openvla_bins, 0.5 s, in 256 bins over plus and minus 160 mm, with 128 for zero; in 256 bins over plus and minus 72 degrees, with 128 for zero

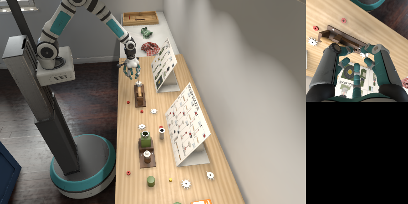R -148 -194 1532, 2 74 67, 35 -64 69, 42, tips 0 -29 147, 28 -9 146, 17 24 147, -17 23 146, -28 -9 146. Base. Camera 1059, -2 -74 -67

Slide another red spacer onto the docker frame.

102 214 117 128 121 122 68 128 128 128 128 128 128 128 128 128 128 128 128 128 128 128 128 128 128
